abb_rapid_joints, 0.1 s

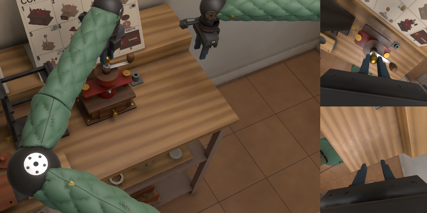R joints 124 19 -124 89 -56 71 148, 826 -4 982, 0 0 -100, 100 -4 0, 41. L joints 114 51 -102 92 105 -95 68, 827 347 1047, 0 0 -100, 47 -88 0, 21. Torso joints 513. Camera -17 624 2065, 49 -30 -82, -36 -93 12
T_ROB_R: MoveAbsJ [123.7,18.6,-123.9,89.4,-56.5,71.3,147.8], vmax, fine, tool0;
T_ROB_R: g_MoveTo 40.5;
T_ROB_L: MoveAbsJ [113.5,50.7,-102.0,91.7,104.6,-95.5,68.0], vmax, fine, tool0;
T_ROB_L: g_MoveTo 21.0;
Set_torso [513.0];

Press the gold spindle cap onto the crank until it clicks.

T_ROB_L: MoveAbsJ [113.2,50.8,-102.0,91.9,104.4,-95.2,68.1], vmax, fine, tool0;
T_ROB_L: g_MoveTo 12.3;
